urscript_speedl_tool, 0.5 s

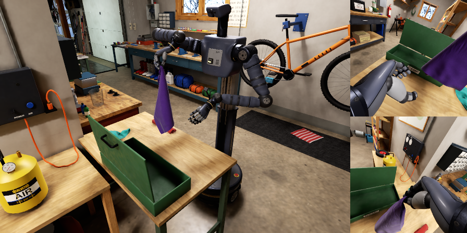R -100 333 1281, -10 94 -32, -99 -10 3, 0, tips 16 42 125, 23 52 126, 4 50 125, -13 47 122, -28 49 109. L 91 664 1258, -80 58 15, 16 -2 99, 54, tips 15 -12 125, 21 -82 125, 4 -81 125, -13 -82 121, -28 -85 109. Base. Camera 926, -1 46 89, 100 2 0

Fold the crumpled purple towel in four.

speedl(in_tool([0.012, -0.003, -0.010, 0.07, 0.02, 0.42]), a=5) # right
rq_move(255) # right
set_thumb([0.000, 0.000, 0.000]) # right
set_index([0.000, 0.000, 0.000]) # right
set_middle([0.000, 0.000, 0.000]) # right
set_ring([0.000, 0.000, 0.000]) # right
set_little([0.000, 0.000, 0.000]) # right
speedl(in_tool([0.008, 0.026, -0.013, 0.16, 0.00, -0.08]), a=5) # left
rq_move(107) # left
set_thumb([0.000, 0.000, 0.000]) # left
set_index([0.000, -0.002, 0.000]) # left
set_middle([0.000, 0.000, 0.000]) # left
set_ring([0.000, -0.002, 0.000]) # left
set_little([0.000, 0.000, 0.000]) # left
set_base([0.000, 0.000, 0.000])
